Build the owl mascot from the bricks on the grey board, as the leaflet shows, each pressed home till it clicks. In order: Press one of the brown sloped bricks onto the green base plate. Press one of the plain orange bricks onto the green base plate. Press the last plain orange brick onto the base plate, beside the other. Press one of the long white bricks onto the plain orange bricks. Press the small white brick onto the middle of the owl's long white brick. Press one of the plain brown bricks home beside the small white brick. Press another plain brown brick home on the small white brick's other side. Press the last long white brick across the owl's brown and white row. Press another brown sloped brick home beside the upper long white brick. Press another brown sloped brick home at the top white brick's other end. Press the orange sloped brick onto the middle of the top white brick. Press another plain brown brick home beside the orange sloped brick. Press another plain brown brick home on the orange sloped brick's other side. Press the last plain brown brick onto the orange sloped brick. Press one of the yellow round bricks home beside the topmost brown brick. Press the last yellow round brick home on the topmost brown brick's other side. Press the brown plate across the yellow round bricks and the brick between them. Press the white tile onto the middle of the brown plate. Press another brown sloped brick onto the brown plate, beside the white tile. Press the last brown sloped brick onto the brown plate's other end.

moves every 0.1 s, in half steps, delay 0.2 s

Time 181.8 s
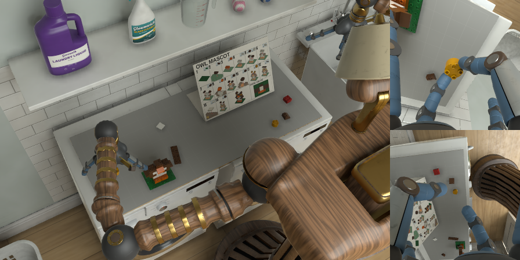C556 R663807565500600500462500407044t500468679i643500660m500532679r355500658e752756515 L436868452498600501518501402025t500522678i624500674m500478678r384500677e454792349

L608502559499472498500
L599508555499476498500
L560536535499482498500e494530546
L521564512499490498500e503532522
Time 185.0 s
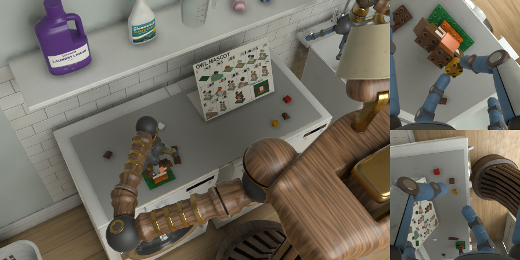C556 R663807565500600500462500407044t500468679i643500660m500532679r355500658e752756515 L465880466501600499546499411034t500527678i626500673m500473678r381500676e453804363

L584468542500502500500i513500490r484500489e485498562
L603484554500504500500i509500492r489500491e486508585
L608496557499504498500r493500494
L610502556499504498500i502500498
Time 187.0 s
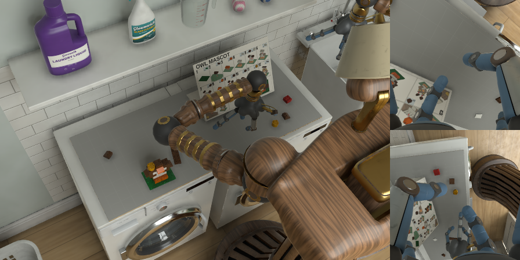C556 R663808566500600500462500407044t500468679i643500660m500532679r355500658e752756515 L575879524500600499529499404044t500531678i644500659m500468679r354500657e488816468

L603530554502506499500e592504562
L600538553504506499500e594504553
L595546550e593506545
L577554542504504499500e580512530
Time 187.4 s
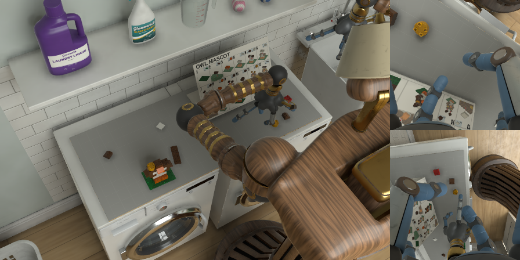C556 R663808566500600500462500407044t500468679i643500660m500532679r355500658e752756515 L598885535499600498525499403044t500531678i644500659m500468679r354500657e509816482

L559560531e565516518
L534556520e542518507
L516548509e523518499
L501528504
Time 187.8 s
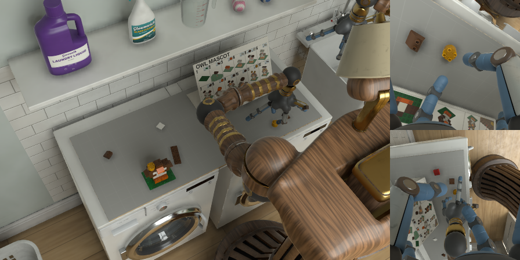C556 R663808566500600500462500407044t500468679i643500660m500532679r355500658e752756515 L612897543499600498523499403044t500531678i644500659m500468679r354500657e525819487

hold
hold
hold
hold
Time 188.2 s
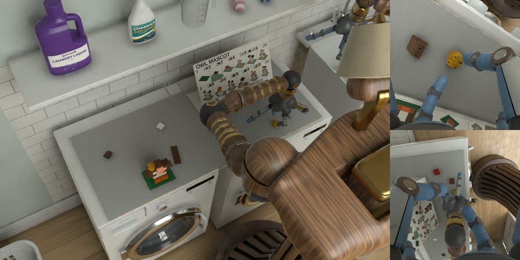C556 R663808566500600500462500407044t500468679i643500660m500532679r355500658e752756515 L612901544499600500523500403044t500531678i644500659m500468679r354500657e526821487

hold
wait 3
L498522494500502500500
L498540494t500498500i502500498m500502500
L499538496t500496500m500505500
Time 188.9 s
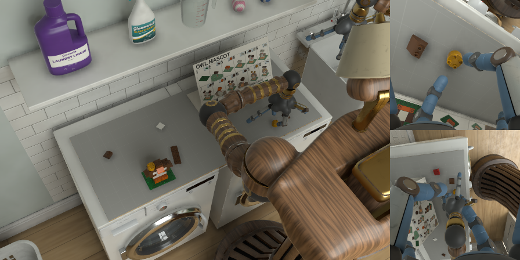C556 R663808566500600500462500407044t500468679i643500660m500532679r355500658e752756515 L612902543500600500523500403044t500531678i644500659m500468679r354500657e526821486

L499526498
L499514498t500496500m500505500
L499506496t500496500m500505500
L499502496t500496500m500505500
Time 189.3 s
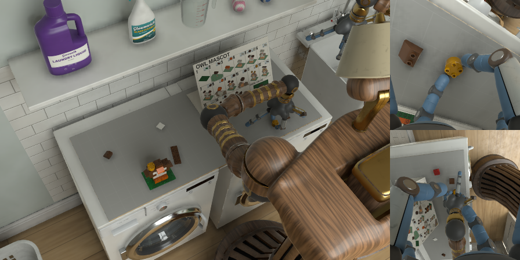C556 R663808566500600500462500407044t500468679i643500660m500532679r355500658e752756515 L612909543500600500522500403035t500527678i643500660m500473679r354500657e527824485

Lt500496500m500505500
Lt500496501m500501500
Lt500496498i502500498m500508496r501500501
Lt500488492i499500501m500521488r507500506
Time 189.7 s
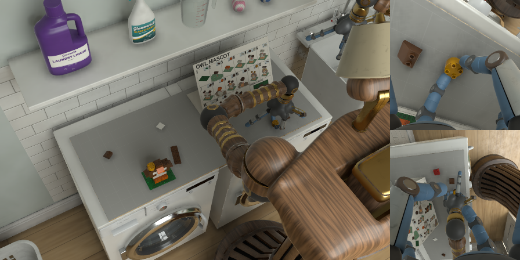C556 R663808566500600500462500407044t500468679i643500660m500532679r355500658e752756515 L612909543500600500522500403028t500524679i643500660m500476680r354500657e527825485

L499496498t500480486i495500504m500532479
L499472498t500478486i492500506m500533478r508500506e494482508
L497444497i491500507m500532479r508500506e485470511
L479416488t500479488i492500506r508500506e466466507
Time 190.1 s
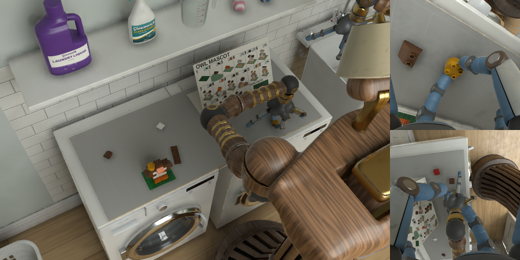C556 R663808566500600500462500407044t500468679i643500660m500532679r355500658e752756515 L612906543500600500523500403025t500522677i638500664m500478678r361500663e526823486

L458402476499496498500i492500505r508500505e444464498
L432412462i495500503r508500505e422472482
L409434450498496501500i496500502r508500505e410484465
L397452444498494501500i494500503r508500505e404490452
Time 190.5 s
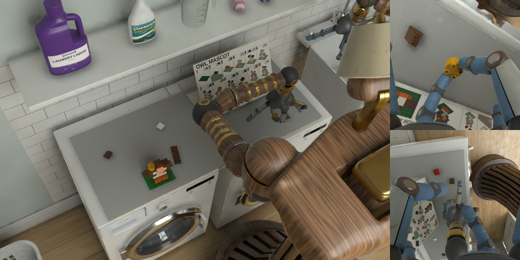C556 R663808566500600500462500407044t500468679i643500660m500532679r355500658e752756515 L604887539501600501524501403025t500522677i628500671m501478678r371500670e514817484

L392462441498494501500i493500504r509500505e403492444
L389472438496494501500i493500504r507500504e406496434
L389476438496494501500i494500503r505500503e410498427
L389480438498494501500m499532480r504500502e413494422
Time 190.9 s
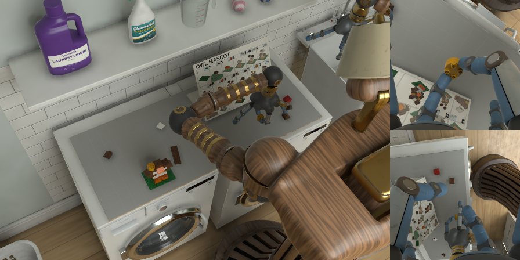C556 R663808566500600500462500407044t500468679i643500660m500532679r355500658e752756515 L581878527501600501528501404025t500522677i622500675m501478678r380500675e492816472

L386486437498492501500e416492414
L386488437496492501500i498500501r501500500e421492408
L386490437496492501500e427492402
L386494437498492501500i498500501r501500500e431490394
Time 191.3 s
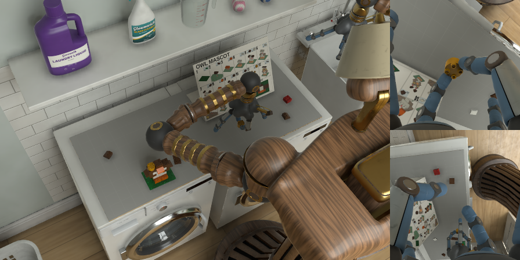C556 R663808566500600500462500407044t500468679i643500660m500532679r355500658e752756515 L556874514501600501533500406025t500522678i618500676m500478678r384500677e473815452

L386494437499492503500e438486392
L386494437499494503500e446484389
L386494437498494501500e453482385
L386496437498492501500e461482382
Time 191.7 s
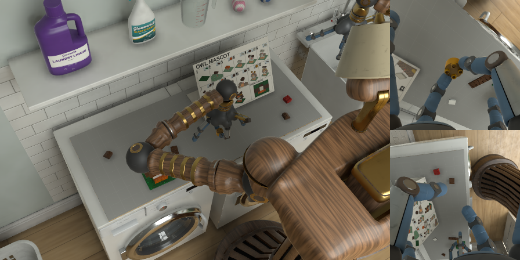C556 R663808566500600500462500407044t500468679i643500660m500532679r355500658e752756515 L532872501500600501538501407025t500522678i616500677m500478678r385500677e458812427

L386496437498492501500e466478381
L386498437498494501500
L388500436498494501500
L389504438e491478391
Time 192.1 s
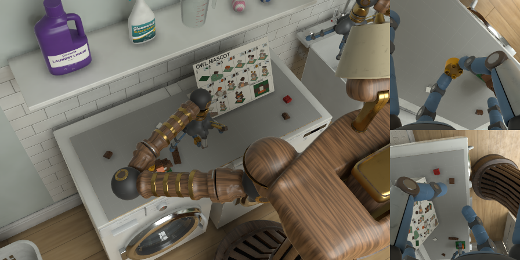C556 R663808565500600500462500407044t500468679i643500660m500532679r355500658e752757515 L507871488501600501542500409025t500522678i616500677m500478678r385500677e451809400

L392510441498496501500e496476400
L409522450498496501500
L432536462499496503500
L465542478
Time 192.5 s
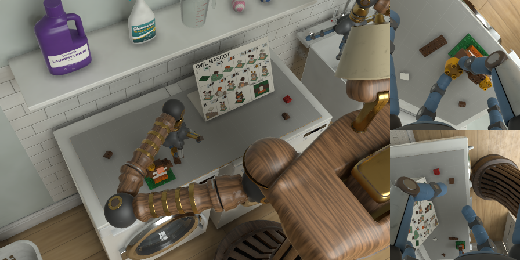C556 R663807565500600500462500407044t500468679i643500660m500532679r355500658e752757515 L484873476501600500545499411025t500522678i616500677m500478678r385500677e450806377

L489538493
L502524499
hold
hold
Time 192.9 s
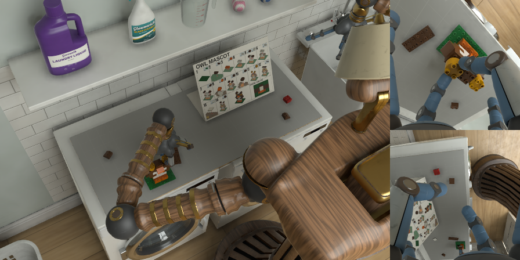C556 R663808566500600500462500407044t500468679i643500660m500532679r355500658e752757515 L480881474500600499546499411025t500522678i616500677m500478678r385500677e452808374

hold
L494504496
L492508494501502497500
L494508496
L499506496
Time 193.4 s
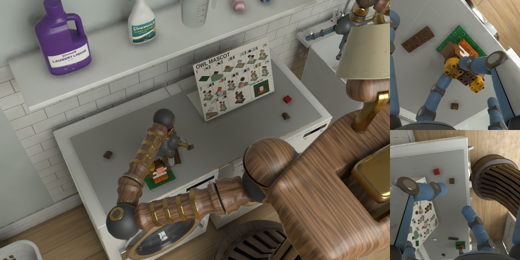C556 R663807565500600500462500407044t500468679i643500660m500532679r355500658e752757515 L479881473500600500546500411025t500522678i616500677m500478678r385500677e452809372

L501506497
L501508497
L499510498
L499512498
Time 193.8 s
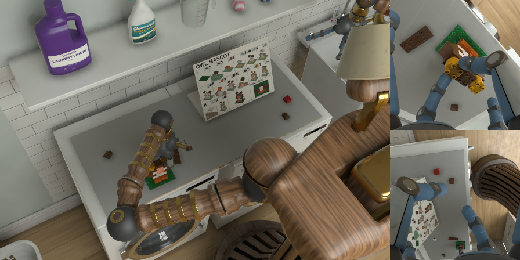C556 R663807565500600500462500407044t500468679i643500660m500532679r355500658e752757515 L479882473501600500545499411025t500522678i616500677m500478678r385500677e452809372

L499518498
L499524498
L499520498
hold
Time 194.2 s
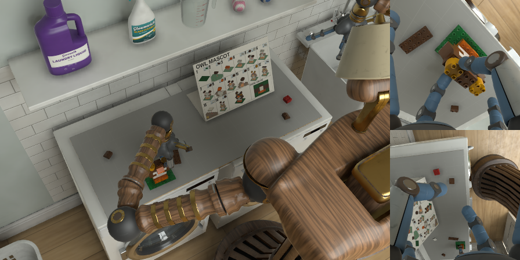C556 R663807565500600500462500407044t500468679i643500660m500532679r355500658e752756515 L479884473501600500545499411024t500522677i616500677m500479678r385500677e453810372

hold
L499510498t500489494m500517491e497494503
L499502498t500499500m500501500
L499500498t500501500m500499500
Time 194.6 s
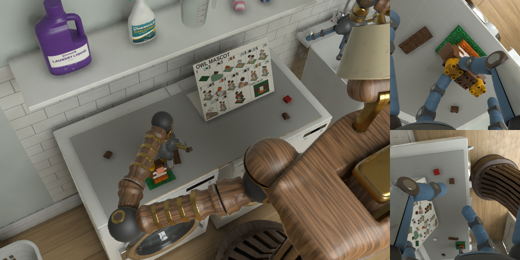C556 R663808565500600500462500407044t500468679i643500660m500532679r355500658e752757515 L479884473501600500545499411024t500522678i616500677m500478678r385500677e452809372

L499500496t500501500m500499500
L501498496t500501499m500498499
L501492497t500502499m500498499
L501480497t500507500i512500493m499493500r487500494
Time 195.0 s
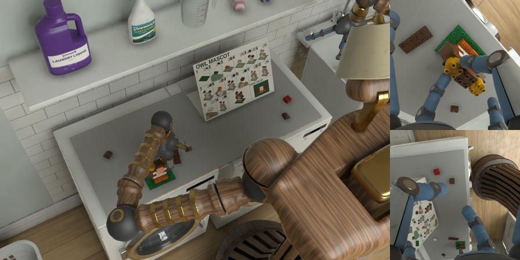C556 R663807566500600500462500407044t500468679i643500660m500532679r355500658e752757515 L478883473501600500545499411030t500525678i616500677m501476678r385500677e452809372

L501472497t500506501i517500490m499493501r483500491
L500474500i517500490r483500490
L500478500i516500489r485500490
L501488497i513500490r485500489
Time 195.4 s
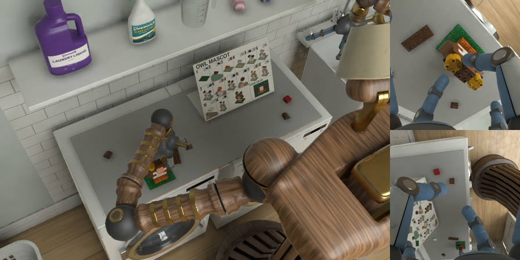C556 R663807565500600500462500407044t500468679i643500660m500532679r355500658e752757515 L478878473501600500545500411042t500531678i631500669m500469678r370500670e451807372

Li511500492r489500491
hold
Li504500497r497500497
Lr497500497
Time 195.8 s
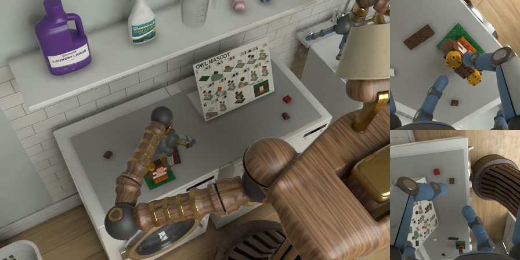C556 R663807565500600500462500407044t500468679i643500660m500532679r355500658e752757515 L478876473501600500545499411043t500531679i645500659m500469679r358500661e451806372

Lr497500497
L502502499r497500497
Lr497500497
Lr497500497
Lr497500497
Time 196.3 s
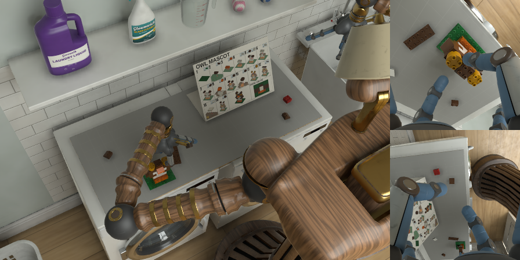C556 R663807565500600500462500407044t500468679i643500660m500532679r355500658e752757515 L479876473501600500545499411043t500531679i646500657m500469679r361500663e451806373

L501502497r497500497
Lr497500497
Lt500504502m500496502r497500497
Lt500523506m500477506r497500497
Lt500548507m500449506r496500497
Lt500555503m500435501
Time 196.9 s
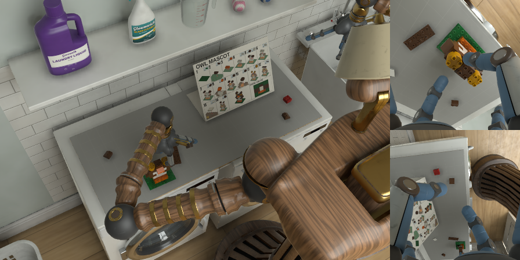C556 R663807565500600500462500407044t500468679i643500660m500532679r355500658e752757515 L479876473501600500545499411055t500538681i646500657m500463681r364500666e451806372

Lt500552495m500442494r494500495
Lt500534493r495500496
Lr495500496
Lt500508497m500495498
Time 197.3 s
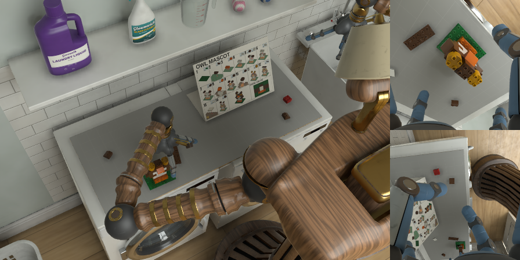C556 R663807565500600500462500407044t500468679i643500660m500532679r355500658e752757515 L479876473501600500545499411187t500602681i646500657m500395681r360500663e451806372

Lt500503499r495500496
Lr496500496
L504494507t500486500m500506500r497500497
L512478523t500486500m500511500
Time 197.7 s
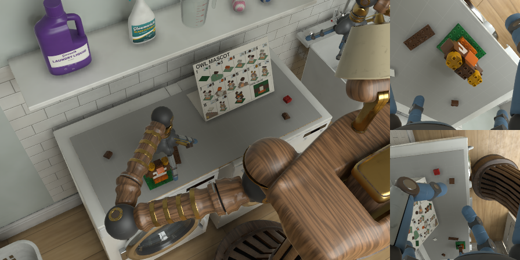C556 R663807565500600500462500407044t500468679i643500660m500532679r355500658e752757515 L479876473501600500545499411195t500610679i646500657m500391679r356500659e451806372

L523476545500484500500m500512500
L536486570498458501500t500494500m500511500
L538506576498434501500t500495500m500511500e503528592
L532530565501422502500t500495500m500511500
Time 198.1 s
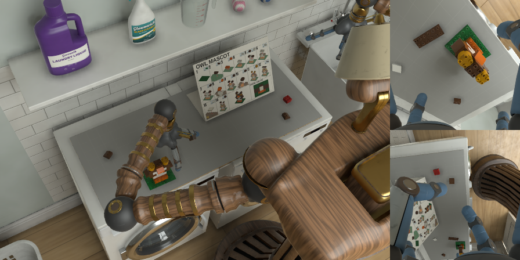C556 R663807565500600500462500407044t500468679i643500660m500532679r355500658e752757515 L484872483501600500558499419172t500596679i646500657m500404679r354500657e450807385

L523548545503416501500t500495500m500511500
L516560528503414501500t500494500m500511500
L510570518501416502500t500493500m500511500e534568514
L509578514501418502500t500492500m500512500e538568506
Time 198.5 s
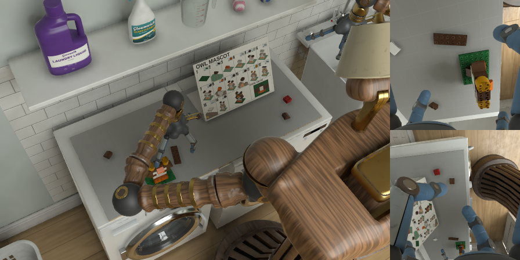C556 R663808566500600500462500407044t500468679i643500660m500532679r355500658e752756515 L489881494501600500595499468152t500588679i646500657m500417679r354500657e455820396

L505582509501430502500t500492500m500512500e540568499
L503584503501452502500t500492500m500512500e536558494
L502574499503474501500t500492500m500512500e527540493
L499554498t500492500m500512500
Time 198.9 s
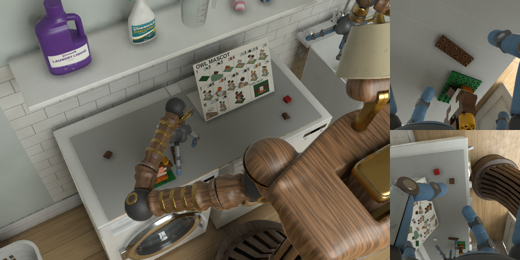C556 R663808566500600500462500407044t500468679i643500660m500532679r355500658e752757515 L491898497501600499598500519128t500579679i646500657m500431679r354500657e464834397

L499532498t500492500m500512500
L501514497t500490500m500512500
Lt500488500m500512500
Lt500488500m500513496
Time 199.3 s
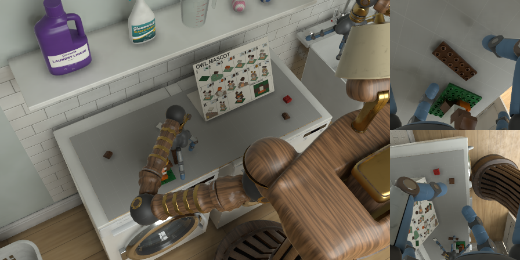C556 R663807565500600500462500407044t500468679i643500660m500532679r355500658e752756515 L491906497500600500597500523104t500568679i646500657m500445679r354500657e466838396

Lt500488500m500513491
Lt500487499m500511488
Lt500487497m500511487
Lt500488493m500504494
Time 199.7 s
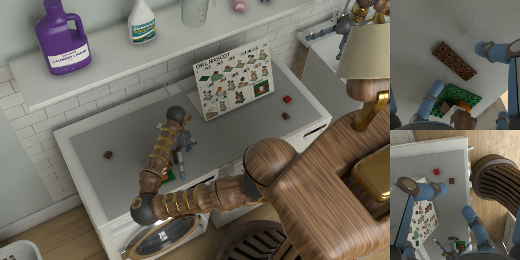C556 R663808565500600500462500407044t500468679i643500660m500532679r355500658e752757515 L491906497500600500597500523072t500553679i646500657m500461671r354500657e466838396

Lt500490490m500504496
Lt500490489
Lt500490494i499500500m500503497r501500501
Lt500501501m500501499r500499500
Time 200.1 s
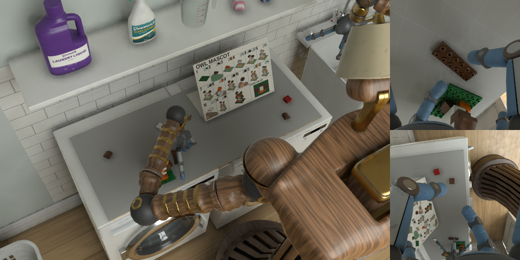C556 R663808566500600500462500407044t500468679i643500660m500532679r355500658e752756515 L491906497500600500597500523051t500538669i646500657m500467663r354500657e466838396

Lt500500499r499500500
Lt500499496i501500499m500500501
Lt500495496i501500500m500503499r501500500
Lt500495497i497500503m500509496r505500504
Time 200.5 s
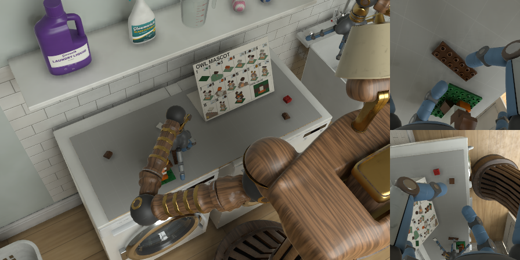C556 R663808566500600500462500407044t500468679i643500660m500532679r355500658e752756515 L491906497500600500597500523047t500535666i645500658m500468662r353500657e466838396

Lt500497499i500500501m500501500r500500499
Lt500499498i498500502m500503499r497500498
Lt500501500i502500498m500496503r493500494
Lt500500499i500500499m500501500r495500495
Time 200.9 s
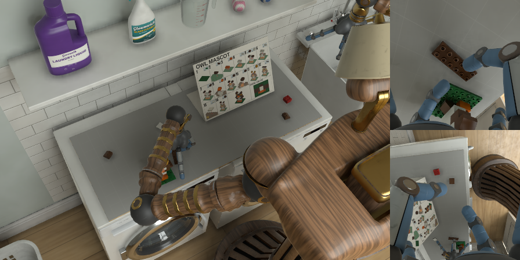C556 R663808566500600500462500407044t500468679i643500660m500532679r355500658e752756515 L491906497500600500597500523038t500530663i645500659m500472661r360500663e466838396

Lt500500501i501500499m500497502r497500497
Li504500496m500498501
Li505500496r499500499
Li504500496
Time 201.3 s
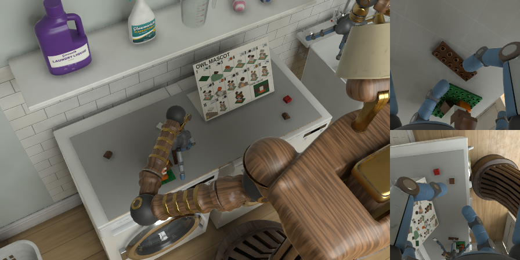C556 R663808566500600500462500407044t500468679i643500660m500532679r355500658e752756515 L491906497500600500597500523040t500530663i643500660m500471663r354500658e466838396

L499506498t500501500m500498500
L501526497i501500499
L503542497
L503538497
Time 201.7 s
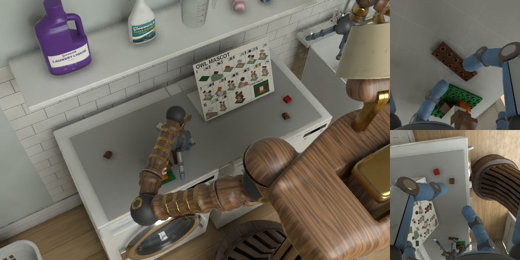C556 R663808565500600500462500407044t500468679i643500660m500532679r355500658e752756515 L491908497500600500597500523043t500531663i646500657m500469663r354500657e467839396

L501526496e503502501
L501516496
L499508498t500496500m500503500
L499504498t500494500m500505500
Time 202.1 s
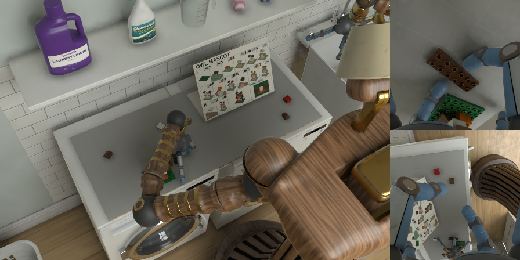C556 R663807566500600500462500407044t500468679i643500660m500532679r355500658e752756515 L491915497500600500597500523044t500531663i646500657m500468663r354500657e468840395

hold
Lt500495500m500505500
Lt500495500m500505500
Lt500495500m500505500
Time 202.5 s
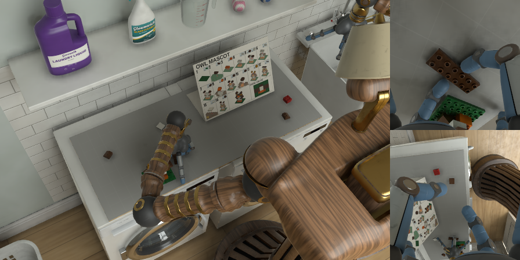C556 R663808565500600500462500407044t500468679i643500660m500532679r355500658e752756515 L491915497500600500597500523033t500525663i646500657m500473663r354500657e468840395

Lt500495500m500505500
Lt500499499m500502499
Lt500498498i496500504m500504497r504500504
Lt500498497i493500506m500505496r508500506
Lt500496498i493500506m500506497
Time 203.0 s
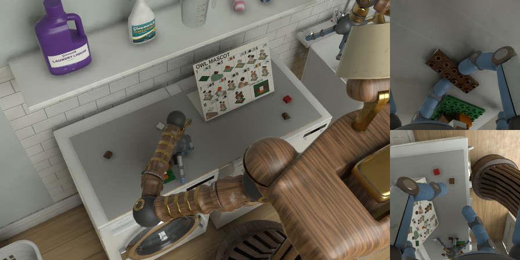C556 R663808565500600500462500407044t500468679i643500660m500532679r355500658e752756515 L491915497500600500597500523027t500522663i646500657m500476663r354500658e468840395

L501496497i492500506r508500506
L501488497i492500506m500505498r508500506
L499478498i492500506r508500505
L499470498i492500505r508500505
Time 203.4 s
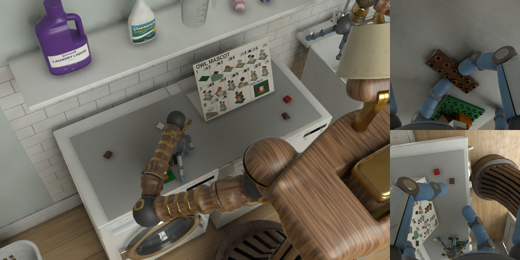C556 R663808566500600500462500407044t500468679i643500660m500532679r355500658e752756515 L491914497500600500597500523025t500521663i638500665m500477663r363500665e468840395

L499468498i493500504m500505497r508500505
L499460498e487482506
L497424497i494500503r506500504e477470508
L495392491i494500503r505500503e470460506
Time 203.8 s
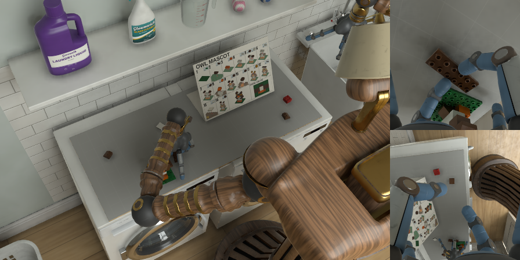C556 R663808565500600500462500407044t500468679i643500660m500532679r355500658e752756515 L491907497500600500597500523025t500521663i628500671m500477663r373500671e466838395

L489380479e470454498
L478386465498510501500e467448484
L467414452497544499500e463438466
L462446443497574499500e465432451
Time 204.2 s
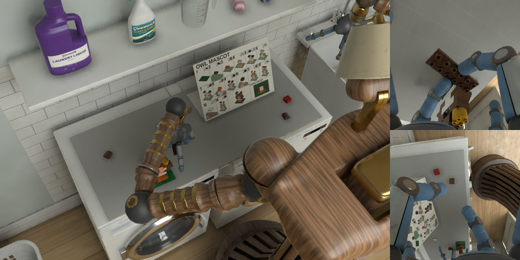C556 R663807566500600500462500407044t500468679i643500660m500532679r355500658e752756515 L489884494500600501598500522025t500521663i622500674m500477663r378500674e460828394

L462472443497588499500e470438442
L465490446499588498500e478446442
L466502448499586498500e485452442
L466506448500586500500e490454444
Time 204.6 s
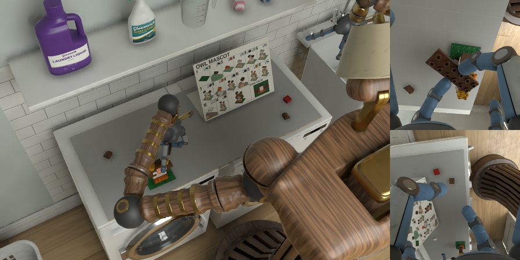C556 R663808565500600500462500407044t500468679i643500660m500532679r355500658e752757515 L481873483500600500595500468025t500521663i622500674m500477663r379500675e453815381

L466516448498578501500e495462447
L470526453498566501500e499472452
L481532468499544498500
L491534486499520498500
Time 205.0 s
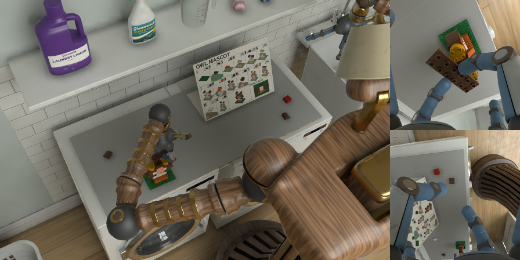C556 R663807565500600500462500407044t500468679i643500660m500532679r355500658e752757515 L474876472500600500559500419025t500521663i622500674m500477663r379500675e452807369

L499524496500506500500
hold
hold
hold
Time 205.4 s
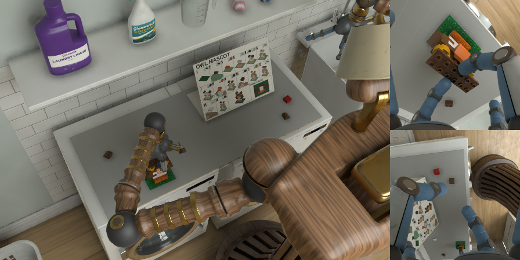C556 R663807566500600500462500407044t500468679i643500660m500532679r355500658e752757515 L472881469500600500545499411025t500521663i622500674m500477663r379500675e453808367

L501504497
L501508497
L501508497
L501508497
